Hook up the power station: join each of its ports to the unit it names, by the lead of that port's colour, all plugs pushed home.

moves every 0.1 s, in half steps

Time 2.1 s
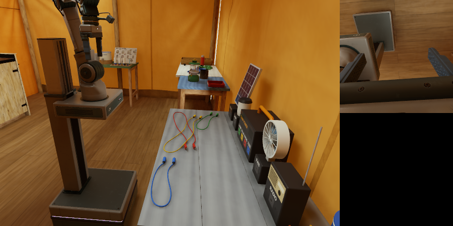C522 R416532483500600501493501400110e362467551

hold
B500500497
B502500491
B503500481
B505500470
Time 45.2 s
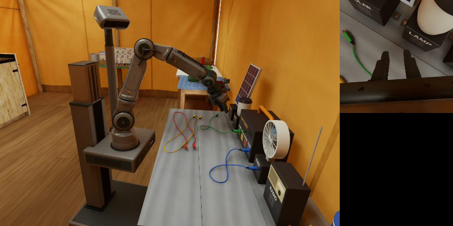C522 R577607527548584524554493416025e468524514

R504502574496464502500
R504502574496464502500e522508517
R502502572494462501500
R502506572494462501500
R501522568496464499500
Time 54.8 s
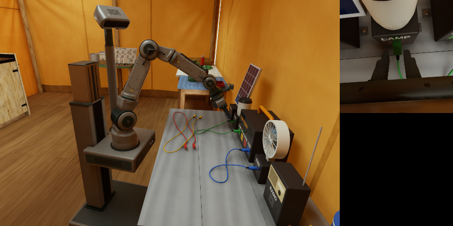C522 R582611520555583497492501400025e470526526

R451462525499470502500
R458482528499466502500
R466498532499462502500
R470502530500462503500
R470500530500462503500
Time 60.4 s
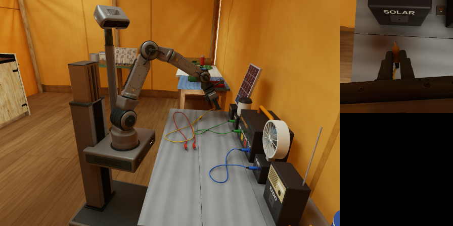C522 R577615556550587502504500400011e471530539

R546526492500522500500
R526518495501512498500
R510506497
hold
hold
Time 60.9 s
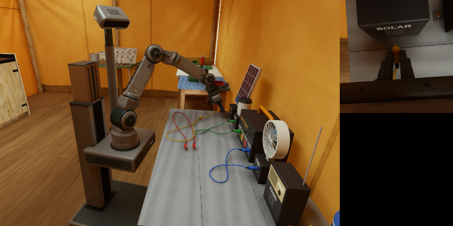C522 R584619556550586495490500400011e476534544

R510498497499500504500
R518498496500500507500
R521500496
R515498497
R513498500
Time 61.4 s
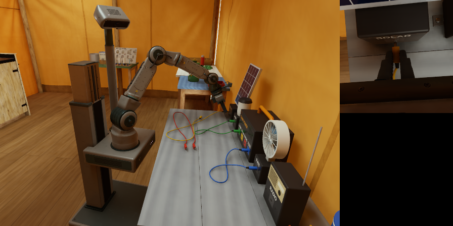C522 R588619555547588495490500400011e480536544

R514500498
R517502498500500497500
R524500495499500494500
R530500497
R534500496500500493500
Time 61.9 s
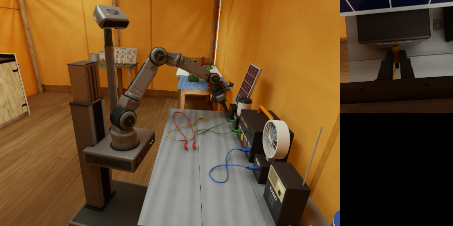C522 R590619555547588495490499400011e482537545

R530500497
R525500497
R512500497499500494500
R501500498500500497500
R498500499501500498500
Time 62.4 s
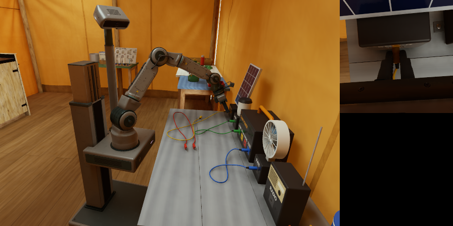C522 R591619555547588495490499400011e482537545

hold
R500500497500500500500
hold
R500500497500500500514
hold
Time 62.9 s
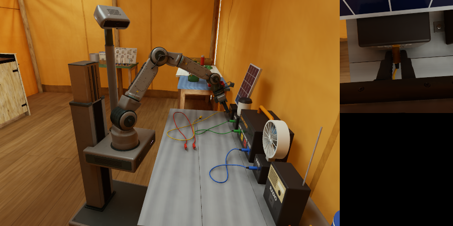C522 R591619555548588496491500400013e482537544

hold
hold
hold
R500498500
R497494500
R489476501
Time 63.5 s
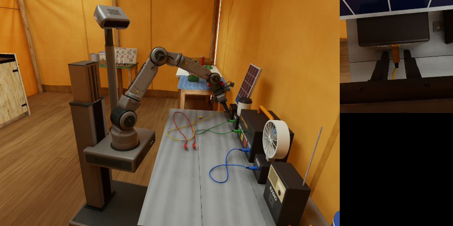C522 R590618555547588496490500400025e482537544

R474454501
R459440501498490499500
R450442500500480500500
R451460498500470500500
R456480494499466502500
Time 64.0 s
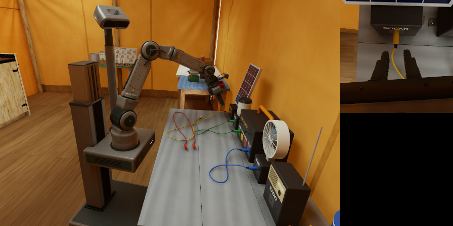C522 R579606555548588503506500400025e471529536

R460496492499462502500
R463500492500462500500
R464502490500462500500
R463502492499462502500
R463502492500462503500
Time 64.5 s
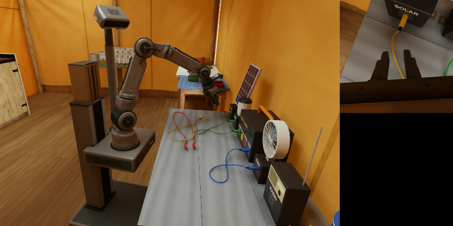C522 R570606552544588518539499408025e465524525

R462502491502462501500
R462504491500462500500
R462502491500462500500
R462502491499462502500
R463504489499462502500
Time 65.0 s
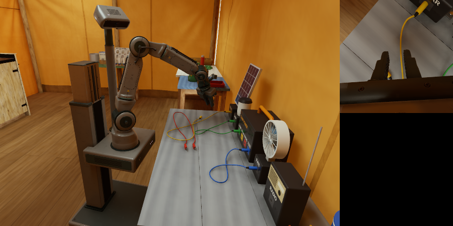C522 R560607550535588531568499426025e460522518

R463508489500462500500
R460514490500460500500
R457524490500460500500
R457538490499464502500
R462546491499470502500
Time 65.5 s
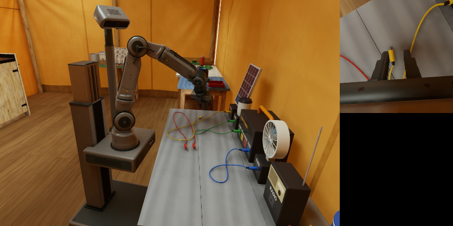C522 R551612548524588541587499450025e459521515

R470546493500478500500
R482530497
R494512498
hold
hold
R504514505500498503500
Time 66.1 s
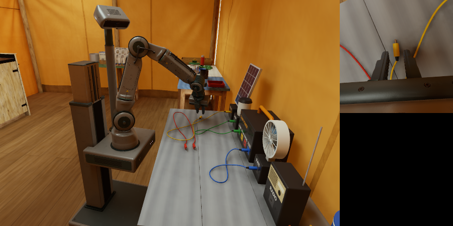C522 R547618547520588543591499459025e460522515

R506530512e525508517
R507536513
R503530510
R500524503
R500522500
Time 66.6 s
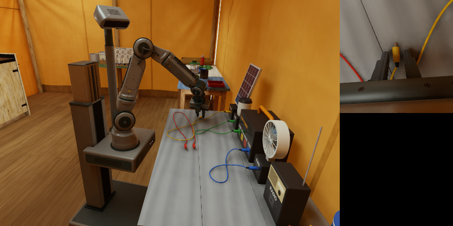C522 R548626549519588543592500460025e466523517

R500512500
hold
hold
hold
R500500500500500500475
hold
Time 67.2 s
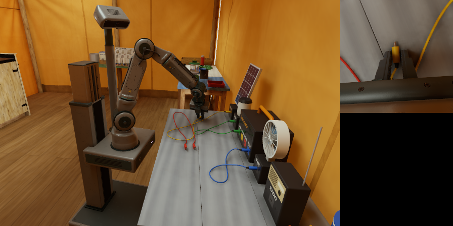C522 R548627549519588543591500460017e467524518

hold
hold
R500486500
R500460500500504500500
R501432498500508500500
R501416498500512500500
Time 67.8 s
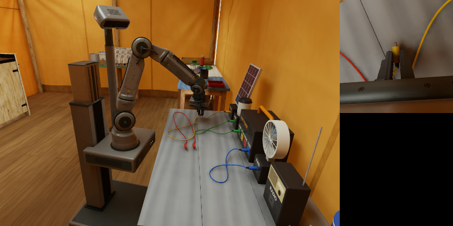C522 R548622549519588543591500458011e462522517

R508418483500518500500
R514436455500526500500
R522460431500534500500
R526482417500538500500
R528494411501538498500
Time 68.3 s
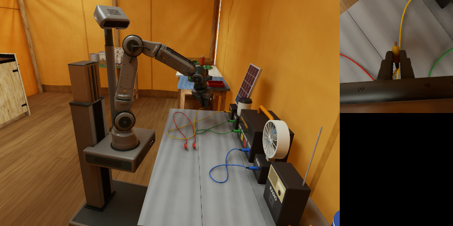C522 R552606537529588536577501437011e454520513

R526500407501538498500
R526500407501538498500
R526500409500538500500
R528500408500538500500
R526500407498540499500
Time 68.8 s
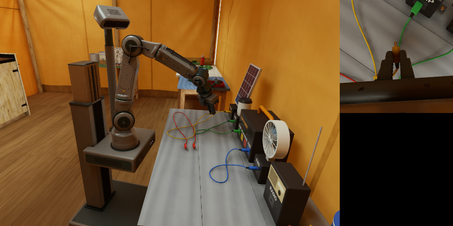C522 R558606516540588527555501416011e455520511

R525498405500540497500
R525498408500538497500
R526500407500538497500
R525500408498538499500
R525504408500538500500
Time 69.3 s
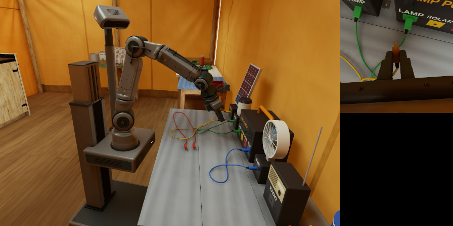C522 R565606492548587511523500403011e460521509

R529514416500538500500
R531530433498532499500
R533546460498524499500e556518510
R531554479501518498500e554520511
R529552492500512500500
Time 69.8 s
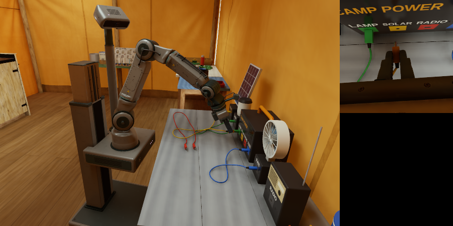C522 R573614475549587497494501400011e473526510

R518538496498508499500
R508518499
R502504501
hold
hold
hold
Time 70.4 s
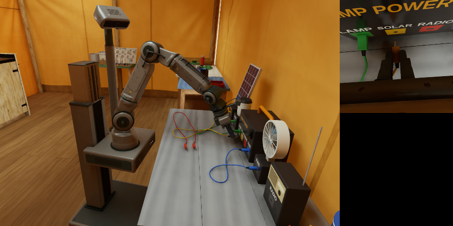C522 R576619474549587495490500400011e477527511

hold
R510498497500500503500
R519496495501500506500
R521498496
R515500497
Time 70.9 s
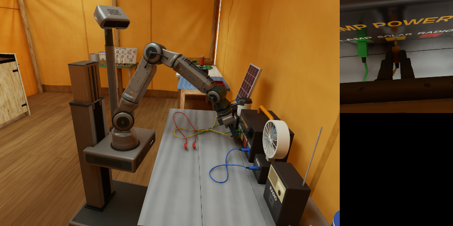C522 R579619474547588495490500400011e480529511

R512500497
R514502498
R518500499500500497500
R524500498499500494500
R527500498500498493500
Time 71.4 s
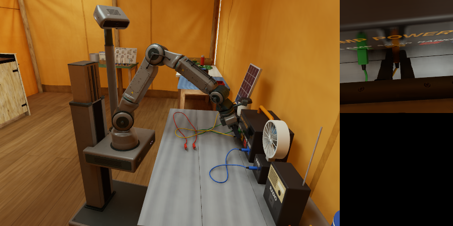C522 R582619473548588495490500400011e483531511

R527500498
R527500498499500494500
R524500498
R513500500498500496500
R500500500498500499500
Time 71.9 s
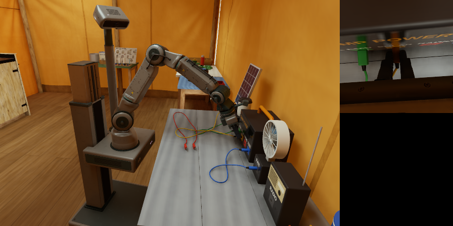C522 R583619473547588496491501400011e484531511

hold
R500500500
hold
hold
R502500501500500500514
hold
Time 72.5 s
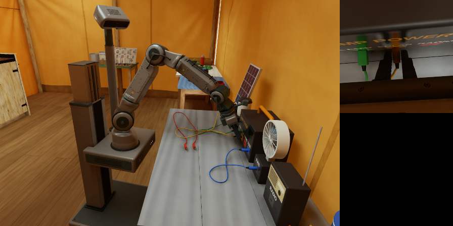C522 R583619473547588496491500400016e484531511

hold
hold
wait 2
R492486501
R480464503
R464444500500504500500
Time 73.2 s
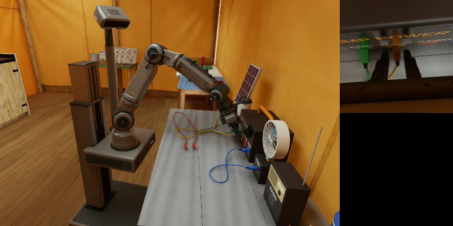C522 R582617473547588496491500400025e481529511

R450436500498514499500
R444448497498524499500
R446470494497530500500
R450492490497536500500
R453498489496538499500
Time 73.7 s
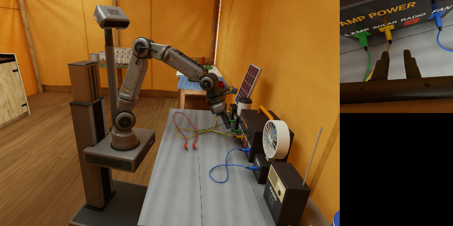C522 R568606472546588484470499405025e466523514

R452500491496538499500
R454500490496538502500
R453502489498538503500
R452500491496538502500
R452502491497538500500
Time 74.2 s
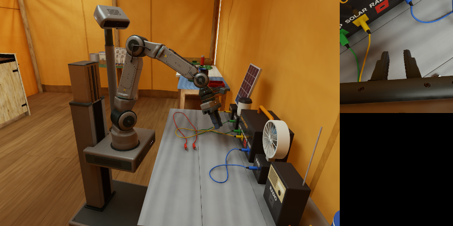C522 R555606469537587467440495420025e458521517

R450502492497538500500
R452502491499540502500
R450500492498540503500e487498507
R450500492498538503500e488498509
R449502494496538502500e488498503
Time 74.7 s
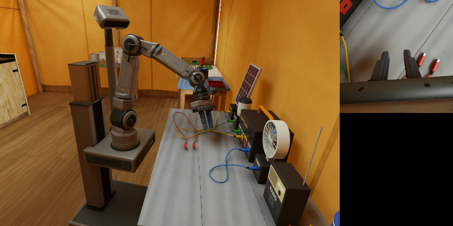C522 R543607468522587455417493445025e453520518

R449504491498538503500e490498500
R450506492499538502500e494500501
R448518493499538502500e501502511
R446532494499538502500
R452544496500534503500
